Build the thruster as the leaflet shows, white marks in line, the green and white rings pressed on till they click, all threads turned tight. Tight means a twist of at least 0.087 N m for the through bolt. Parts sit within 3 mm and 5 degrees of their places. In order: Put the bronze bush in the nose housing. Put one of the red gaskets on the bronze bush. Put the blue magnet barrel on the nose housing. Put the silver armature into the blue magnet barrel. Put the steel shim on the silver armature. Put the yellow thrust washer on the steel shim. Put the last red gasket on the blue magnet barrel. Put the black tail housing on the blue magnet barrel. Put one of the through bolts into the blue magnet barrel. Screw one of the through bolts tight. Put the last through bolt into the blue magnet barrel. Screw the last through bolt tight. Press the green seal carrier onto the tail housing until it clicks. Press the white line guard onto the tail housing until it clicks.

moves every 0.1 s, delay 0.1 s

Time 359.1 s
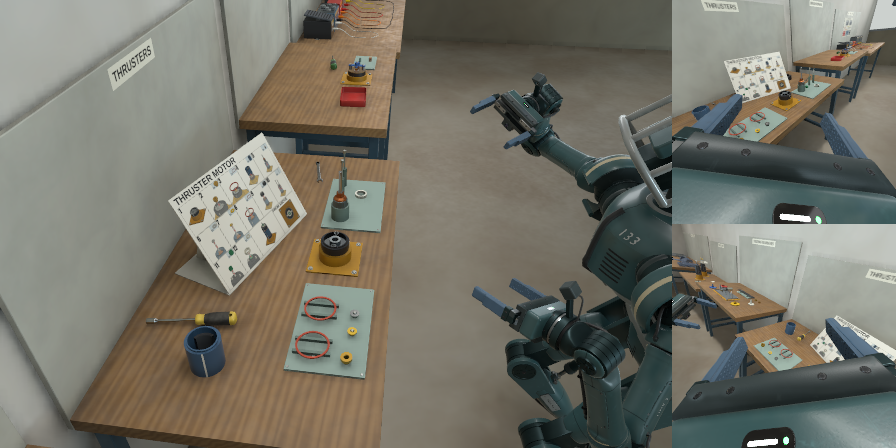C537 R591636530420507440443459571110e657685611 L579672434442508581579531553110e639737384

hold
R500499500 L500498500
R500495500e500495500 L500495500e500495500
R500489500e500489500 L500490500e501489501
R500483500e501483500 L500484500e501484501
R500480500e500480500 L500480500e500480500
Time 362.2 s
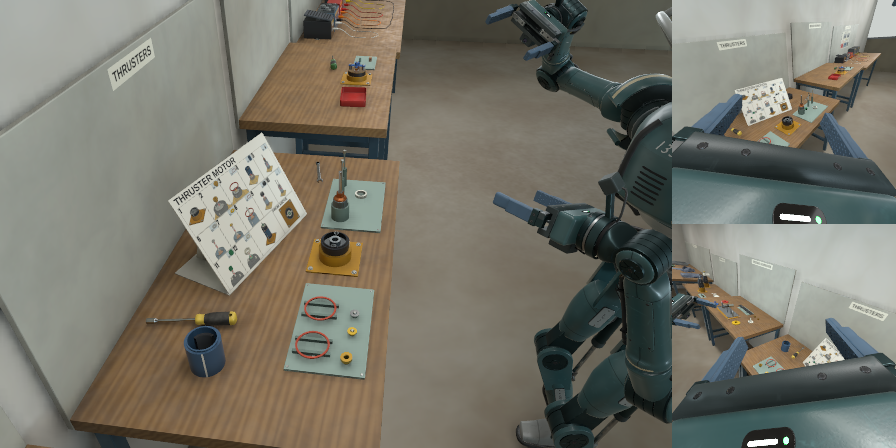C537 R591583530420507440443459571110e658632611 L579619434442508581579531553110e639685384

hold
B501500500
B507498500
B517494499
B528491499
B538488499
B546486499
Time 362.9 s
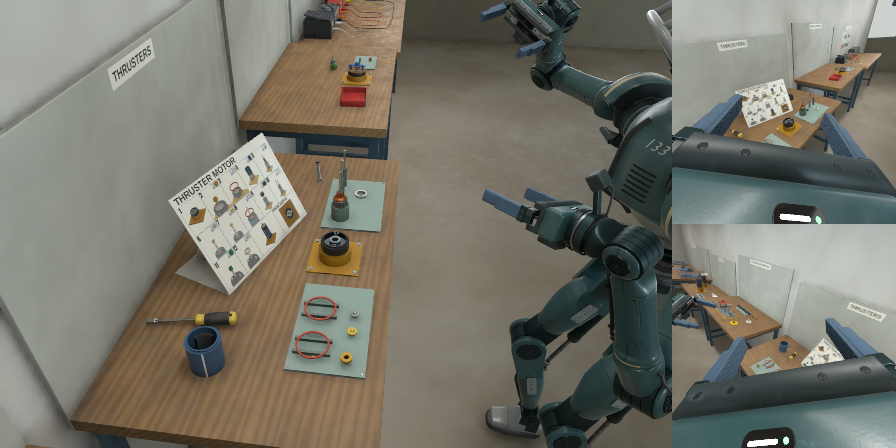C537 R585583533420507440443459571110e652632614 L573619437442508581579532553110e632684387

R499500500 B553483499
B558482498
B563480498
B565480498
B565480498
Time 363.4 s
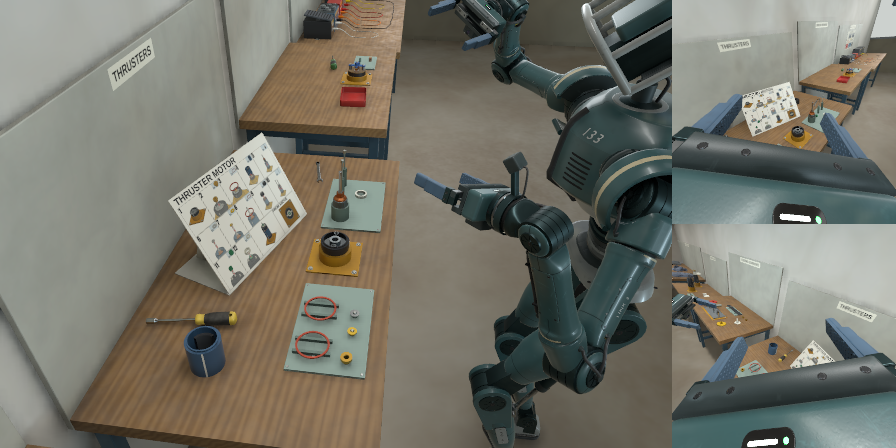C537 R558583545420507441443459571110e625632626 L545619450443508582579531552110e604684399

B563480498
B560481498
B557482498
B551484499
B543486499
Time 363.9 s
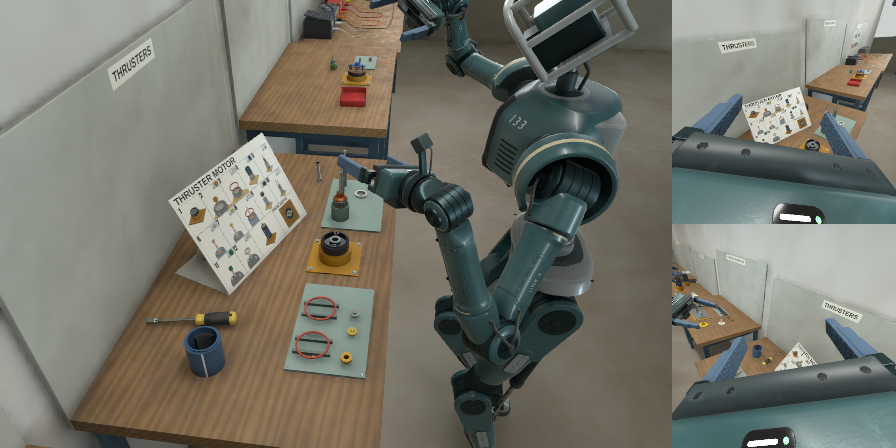C537 R526583561420507441444459572110e594632641 L513619465443508582580531552110e572684414

B533490499
B525493499
B514496500
hold
hold
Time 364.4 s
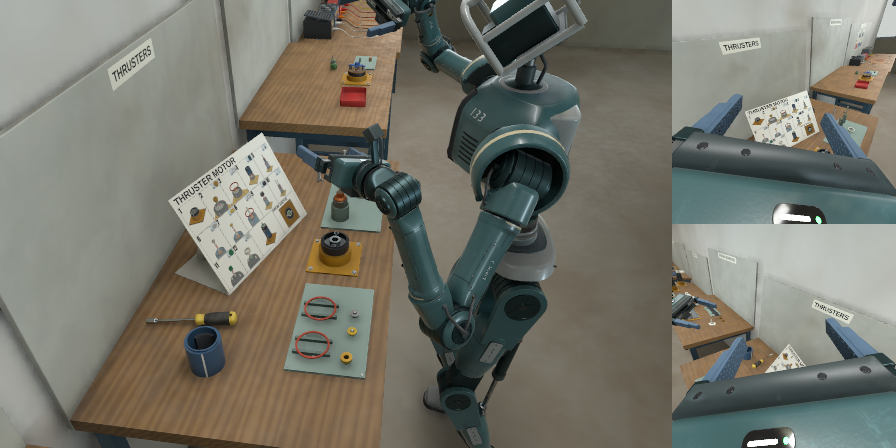C537 R509583568419507441444459572110e578632648 L496619472444508582580531551110e555684421

hold
hold
hold
hold
hold
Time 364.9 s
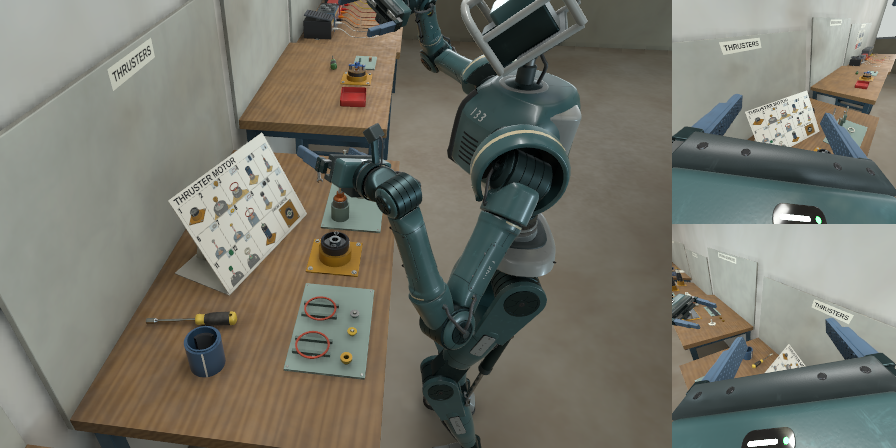C537 R510583568419507441444459572110e578632648 L497619472444508582580531552110e555684421

L496511499495500497500
L491523497491500493500
L490532496488499491500
L490536496487499491493
L492540495486500490500
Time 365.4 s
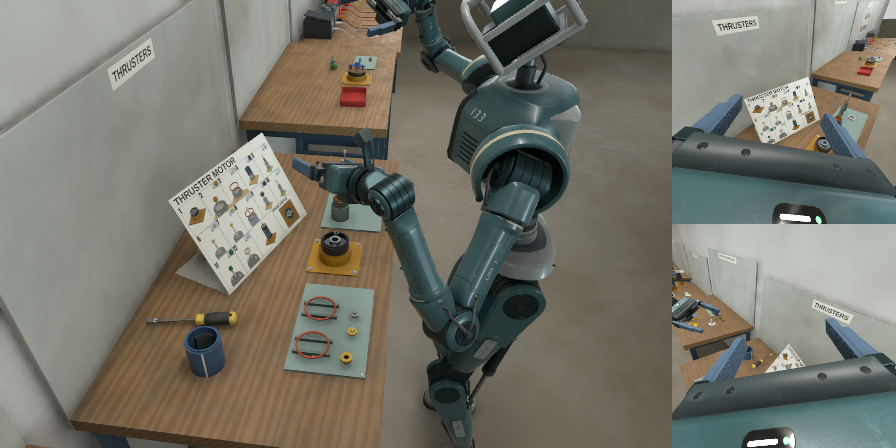C537 R510583568419507441444459572110e578632648 L494627471444522580582530549110e557683417

L493542493485500489487e507495489
L496545492485499489500e508496490
L498546492485499490491e510497490
L500547492485500489500e511497490
L502548491485500489490e510496491
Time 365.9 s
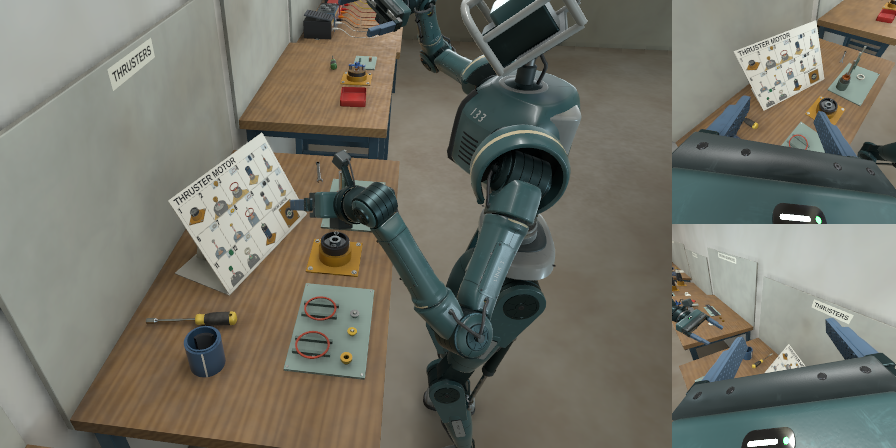C537 R510583568419507441444459572110e578632648 L491650468451552570587526542086e561680412

L504549490485499489500e511497491
L505550489485499490491e512498492
L507550488486499490500e511498493
L509552487486500489490e511498494
L511552486485500489500e510498494
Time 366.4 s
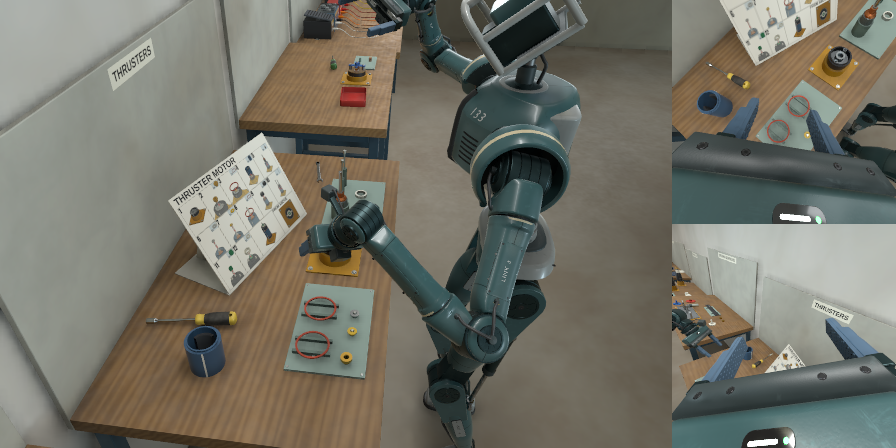C537 R510583568419507441444459572110e578632648 L493677462463577552591519537068e568679407

L512551485485500490491e509498495
L513551484485499490500e508499496
L513549484486499490500e506499498
L514550482485499489500e505500499
L516548482486500489500e504501500
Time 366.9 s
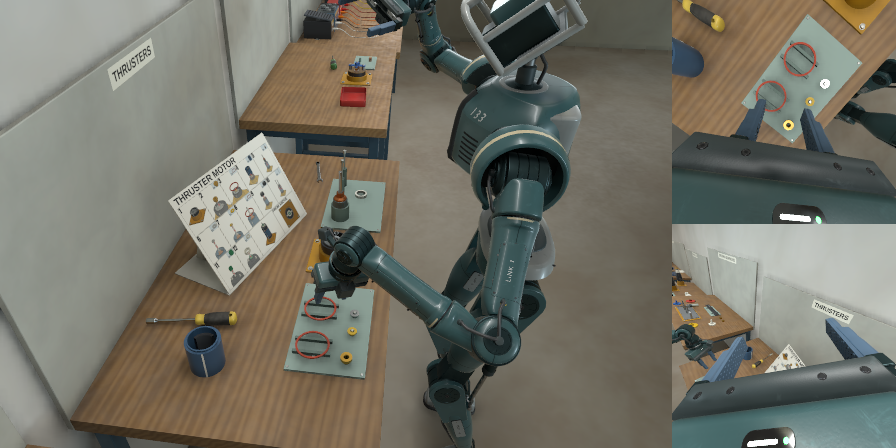C537 R510583568419507441444459572110e578632648 L499704454480594528594510533050e572678405

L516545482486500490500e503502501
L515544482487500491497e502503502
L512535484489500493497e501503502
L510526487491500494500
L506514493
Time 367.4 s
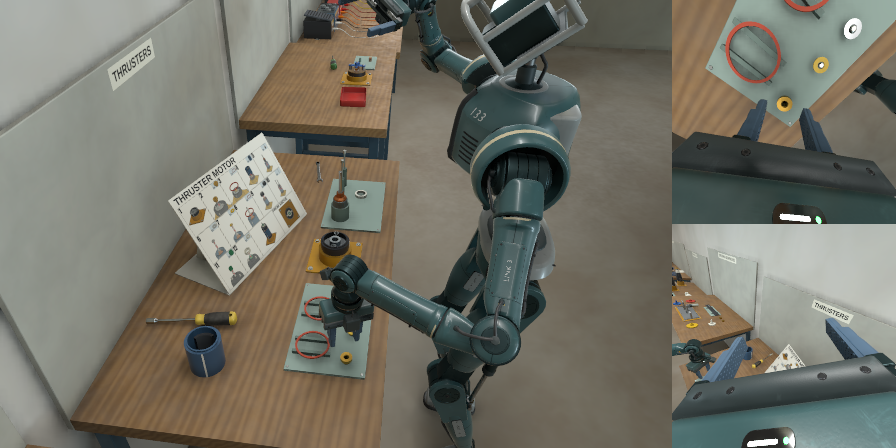C537 R510583568419507441444459572110e578632648 L506728445497600504595501532047e574679406

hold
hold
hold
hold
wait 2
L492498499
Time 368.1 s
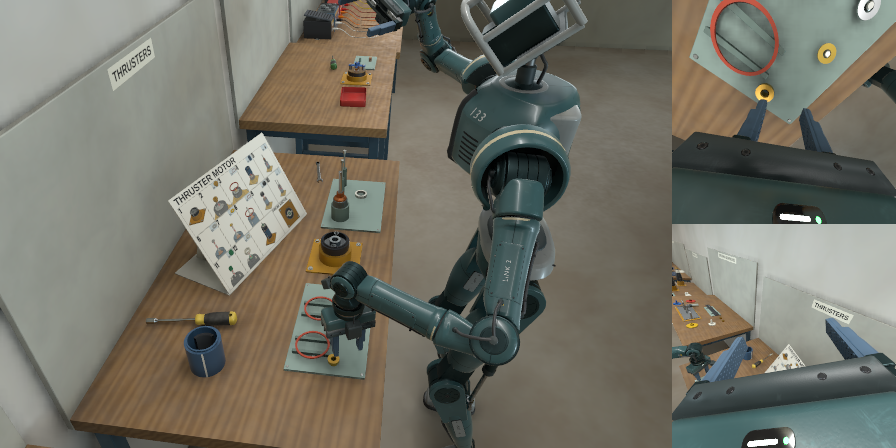C537 R510583568419507441444459572110e578632648 L508731443500600500595500532047e574680406

L485496498500499500500
L482499497
L484503497
L490503498
hold
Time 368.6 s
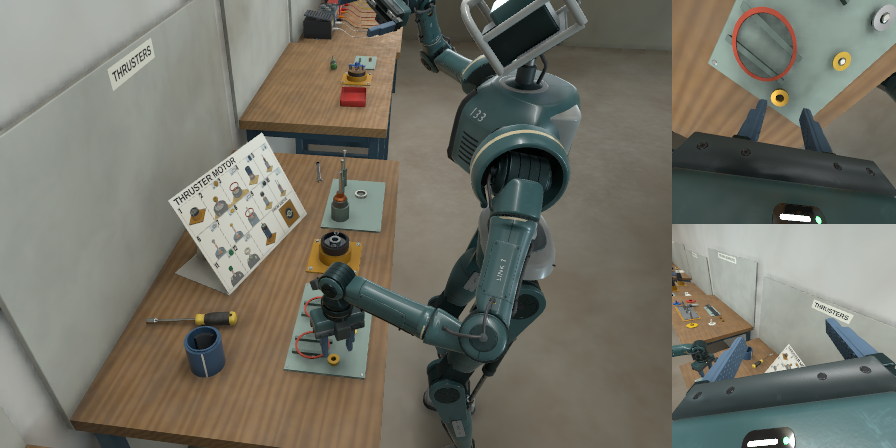C537 R510583568419507441444459572110e578632648 L501731442500600501594500533047e569680408

hold
hold
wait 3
L499510501499500500500
L499519502
L499520501
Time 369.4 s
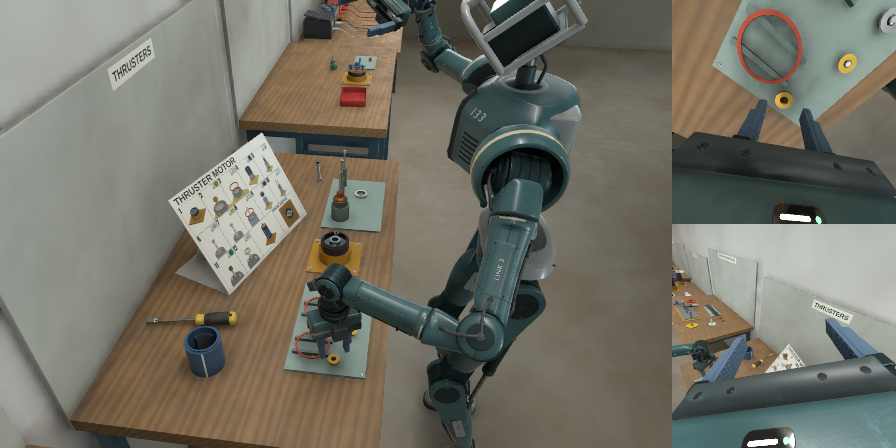C537 R510583568419507441444459572110e578632648 L500733442500600500594500533047e568680409

L500516500
L500509500
hold
L500500500
L500500500500500500460
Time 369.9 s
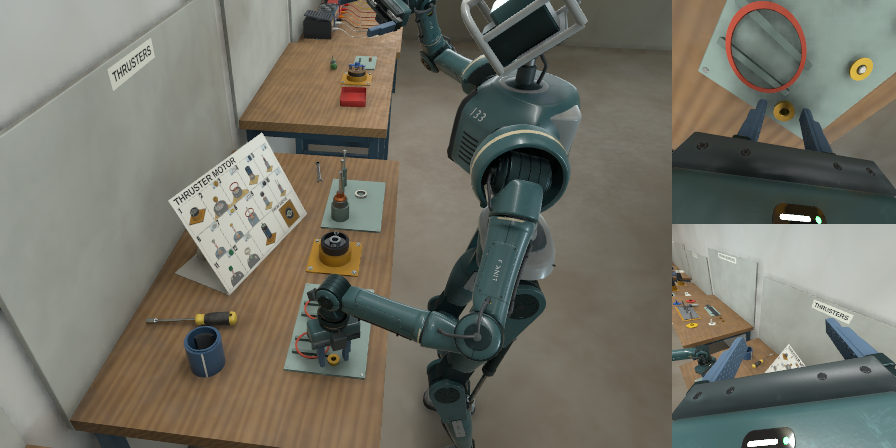C537 R510583568419507441444459572110e578632648 L500740443500600500594500533047e568682410

L500500500500500500460
L500500500500500500460
L500500500500500500467
hold
hold
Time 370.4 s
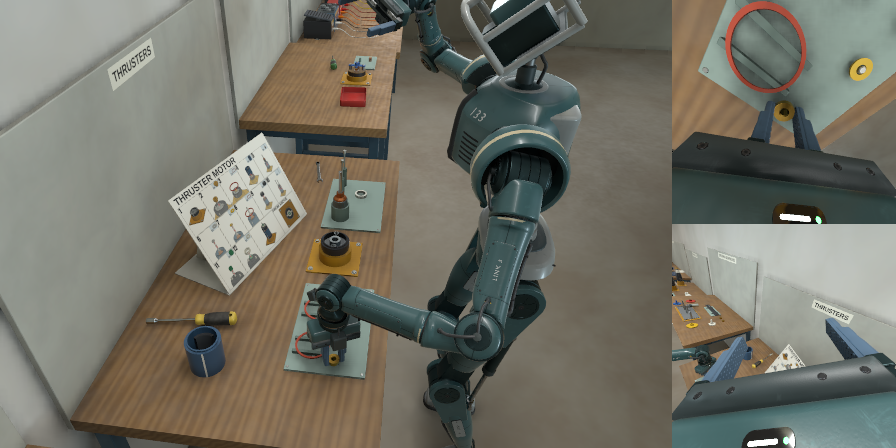C537 R510583568419507441444459572110e578632648 L500740443500600500594500533026e568682410

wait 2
L500491501e499501501
L498483504500502500500
L493478514500508500500
L488477524500513499500
L486477535500516499500
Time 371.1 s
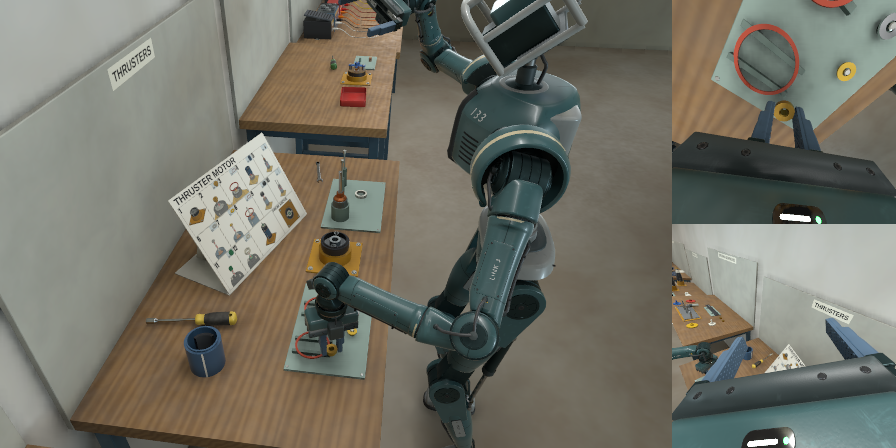C537 R510583568419507441444459572110e578632648 L498733446500600500597500526026e566682411

L486479543500517500500
L488482547501516500500e468495518
L490485548501515500500e466489516
L491487549501515500500e468491521
L493489550501515500500e469492524
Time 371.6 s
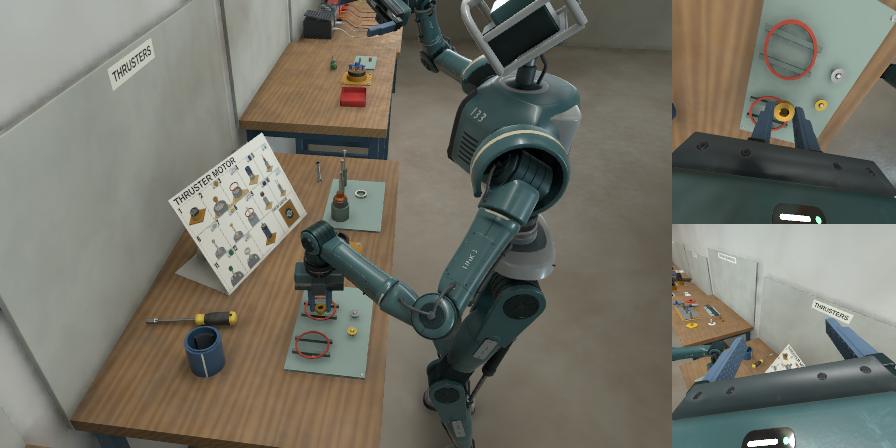C537 R510583568419507441444459572110e578632648 L491723470500600500600500496026e549680420

L495491551500515500500e472494528
L497492552500515500500
L499494552501515500500e478495534
L501496552501515500500e479492532
L503497551501515500500
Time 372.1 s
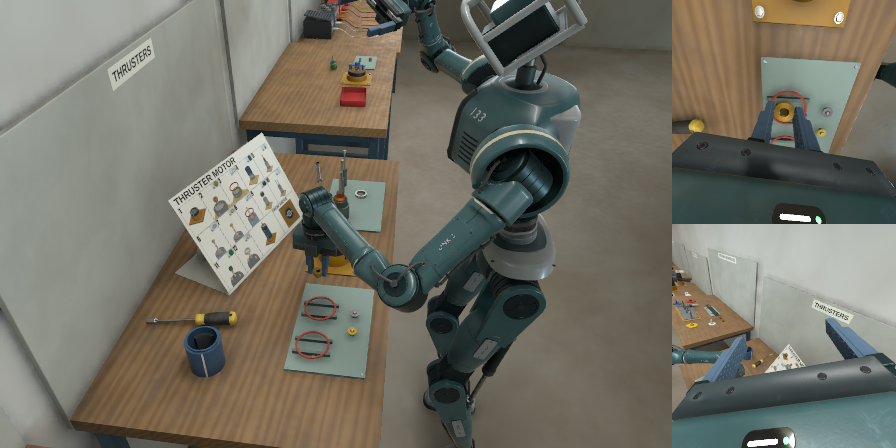C537 R510583568419507441444459572110e578632648 L490718498500600500595500468026e535677436

L506498551500515500500
L509500552500516500500
L511502550501516501500
L515504548501516501500
L516504544501515500500
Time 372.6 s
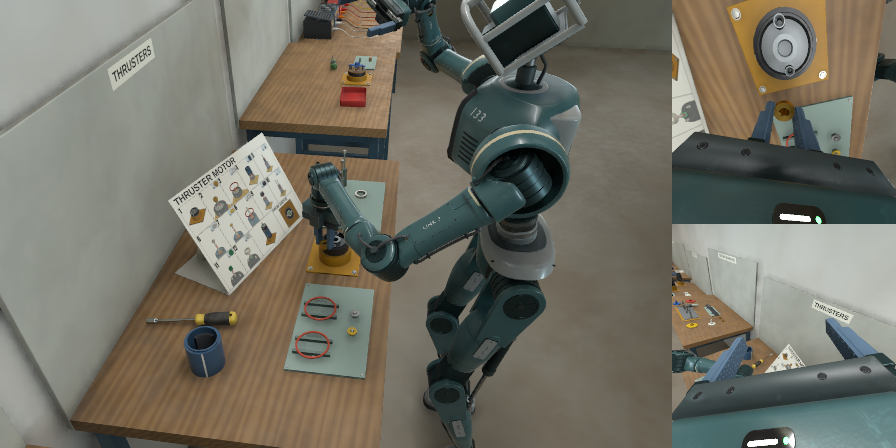C537 R510583568419507441444459572110e578632648 L494718525500600500581500442026e527674456

L515504537500513500500e502501530
L512504527500510500500
L508503514500506500500
L502501504501502500500
L500500500
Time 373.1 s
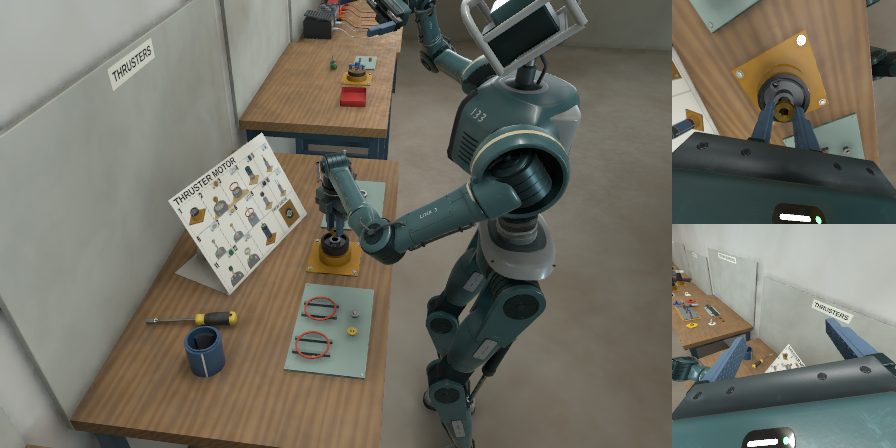C537 R510583568419507441444459572110e578632648 L500720540500600500569500428026e528674470

hold
hold
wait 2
L500504500
L500509499
L500510499
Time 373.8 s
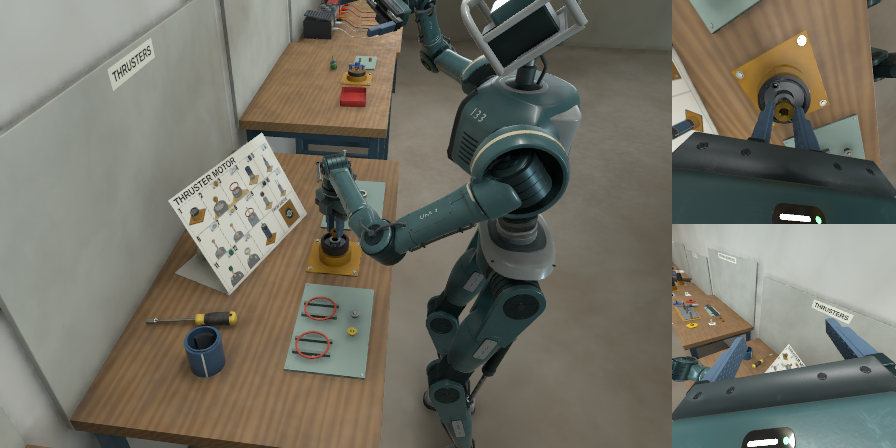C537 R510583568419507441444459572110e578632648 L500722540500600500570500428026e528674469

L499508499
L500507500
L501507500
hold
hold
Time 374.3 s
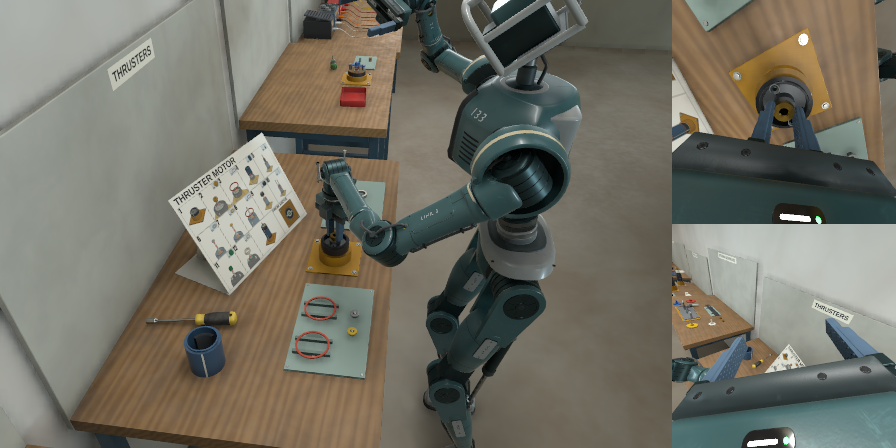C537 R510583568419507441444459572110e578632648 L500725540500600501570501428026e529675469

hold
L500503500
L500501500499500500510
L500501500499500500509
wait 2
L500499500
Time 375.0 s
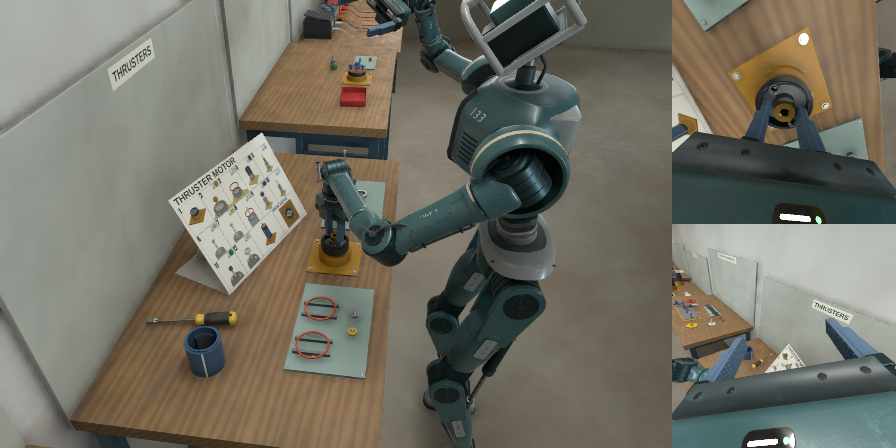C537 R510583568419507441444459572110e578632648 L500725540500600500570500428035e529675470

L500493500
L501488500500500500480
L500491500
L500497500
hold
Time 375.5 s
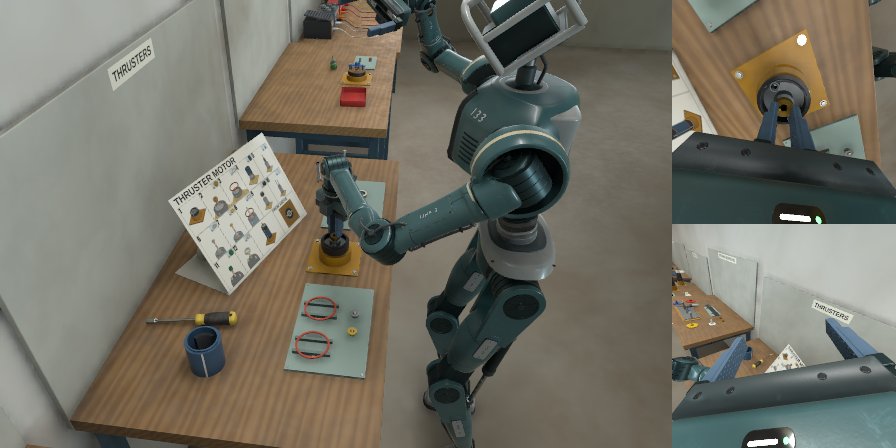C537 R510583568419507441444459572110e578632648 L500722539500600500570500428015e528674469

hold
L500505500
L500510500
L500512500
L500515500
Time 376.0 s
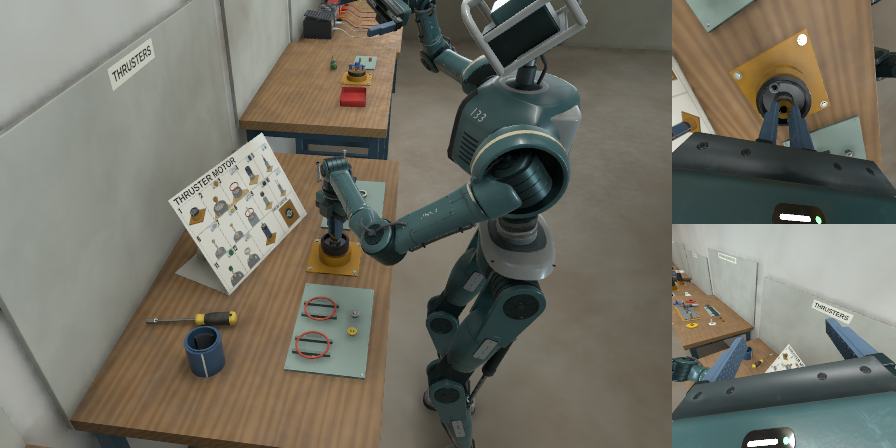C537 R510583568419507441444459572110e578632648 L500723540500600500570500428015e528674470

L500518500
L500521499
L500519499
hold
hold
L500507499
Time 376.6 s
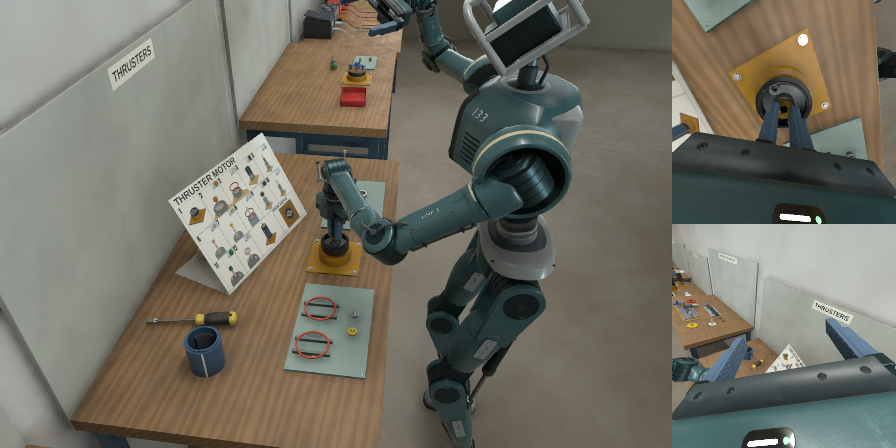C537 R511582567419507441444459572110e578632648 L500724540499600500569500428015e528674470

L500494499501499499500e501502497
L499479497503495499500e500500492
L499466495507491500503
L499468489509488500500
L499475483510486499515
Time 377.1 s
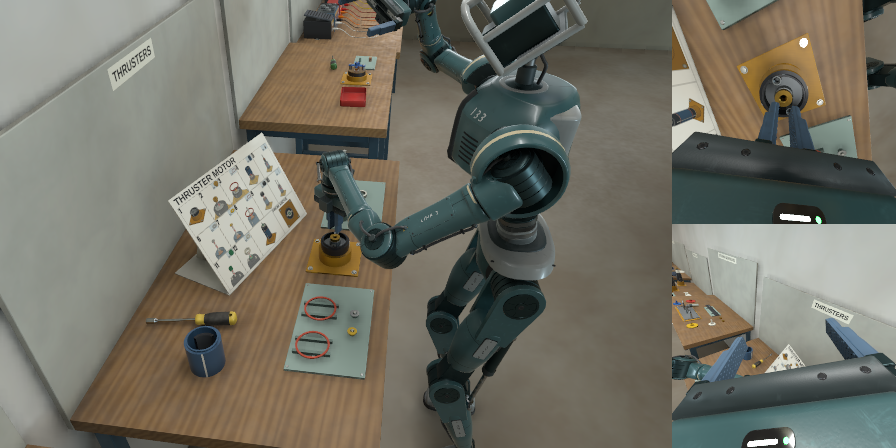C537 R510583568419507441444459572110e578632648 L500715538500600507576504435018e528674467

L499482477511484499500
L499486473512484499515
L500491469511484499500e518513461
L499495467511484499515
L499499466511485499500
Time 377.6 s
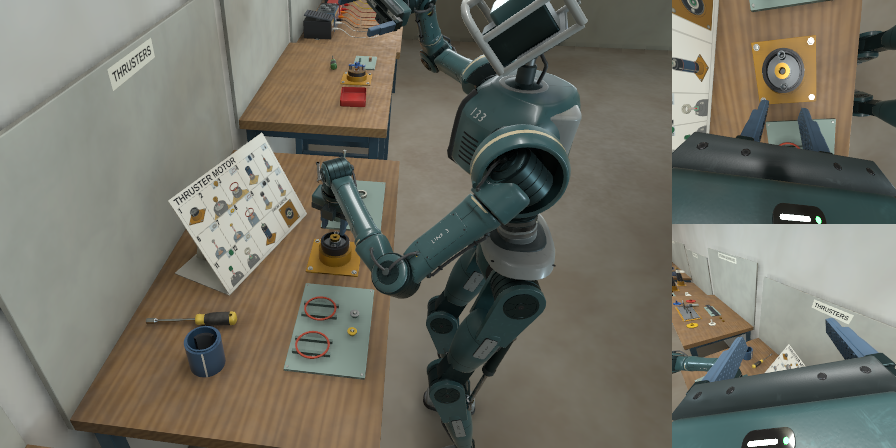C537 R510583568419507441444459572110e578632648 L500707524496596527591514462047e533679448

L499502465511485499515
L499505465511484499500
L499507465511484500513
L499509466511484500500e537505465
L498511467511485499513e538504470
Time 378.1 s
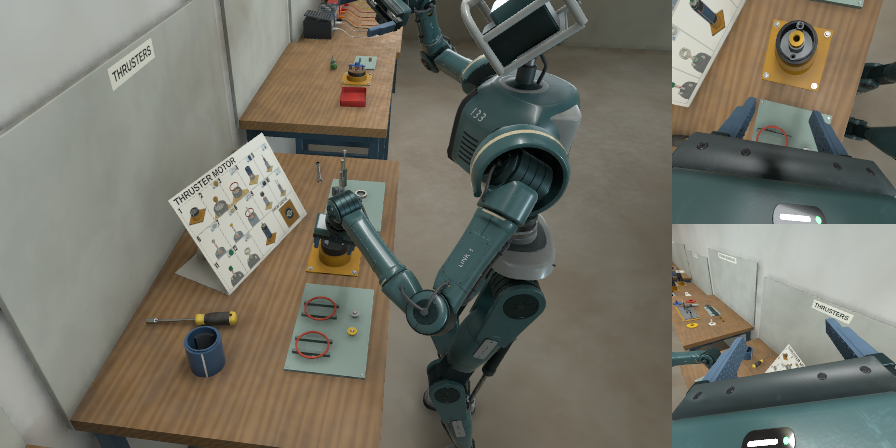C537 R510583568419507441444459572110e578632648 L499708505486589544598518493077e548682425

L497513469511485499500
L497515471511484499509
L497516474511484499500
L496516477510484500500
L495517480510484500500
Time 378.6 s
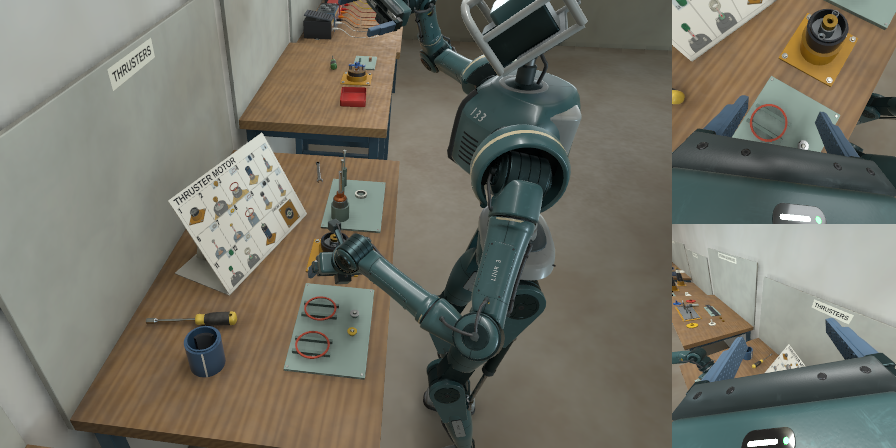C537 R510583568419507441444459572110e578632648 L497716489473578556596514526095e568683411

L495519483511485500500
L495520487511485499500
L494520491511485499503
L494519495510485500500
L495517497509486500500
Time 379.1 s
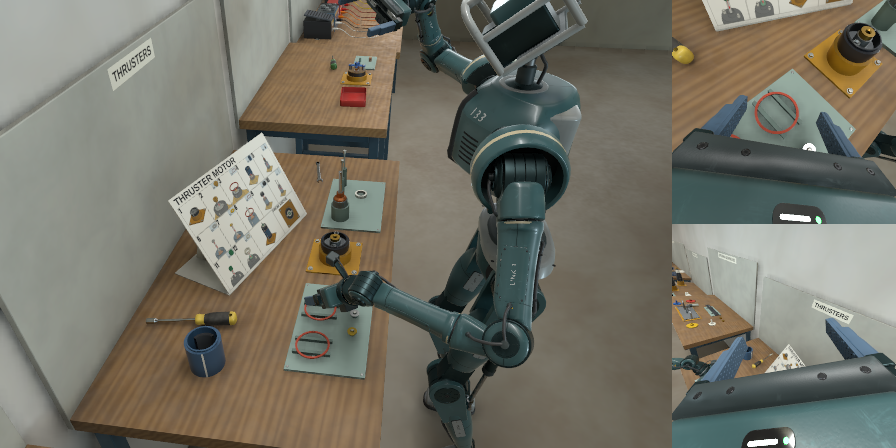C537 R510583568419507441444459572110e578632648 L494726482457567561584505553098e582685410

L497511498506491500500
hold
hold
hold
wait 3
L497506503500500499500
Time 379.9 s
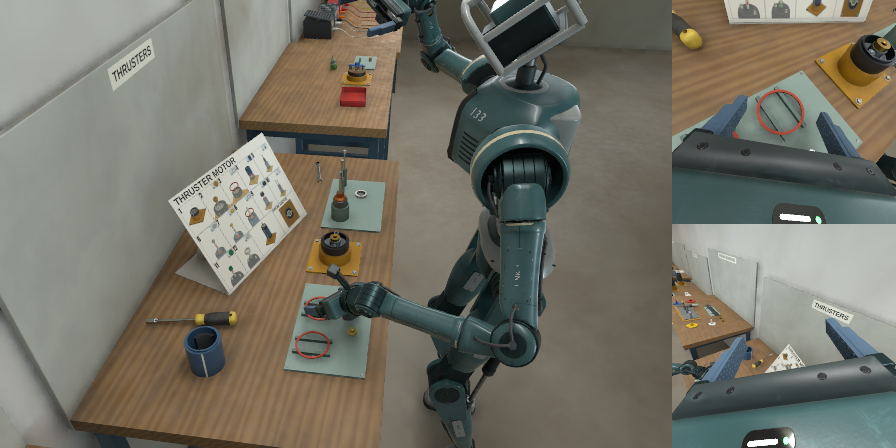C537 R510583568419507441444459572110e578632648 L493730481451562561578501562098e587688413

L495512506
L494516508
L495516508
L495513506
L497510504500500499500
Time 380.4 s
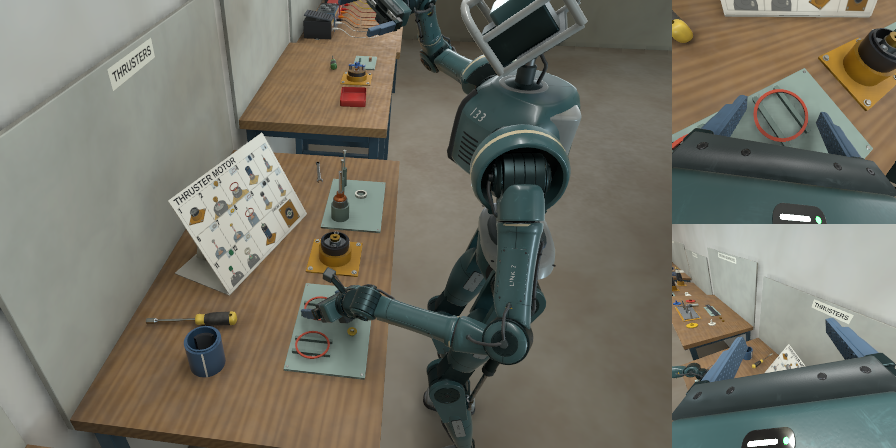C537 R510583568419507441444459572110e578632648 L491736484451562561578500562098e584691417

L498506502
hold
hold
L500500500500500500497
L500500500500500500496
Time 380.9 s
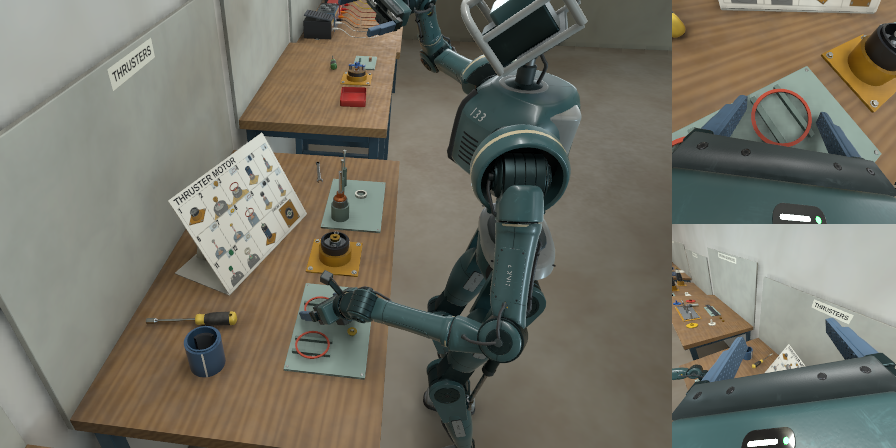C537 R510583568419507441444459572110e578632648 L490739485452563561578499562098e583692419

hold
L500500500500500500497
hold
L500500500500500500497
hold
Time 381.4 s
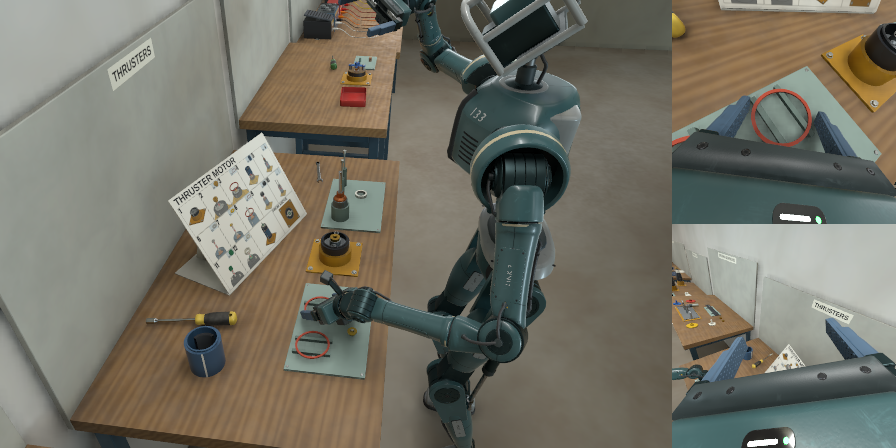C537 R510583568419507441444459572110e578632648 L490739486452563561578499562091e583692419

L500500500500500500497
hold
L500500500500500500497
hold
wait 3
L500491501
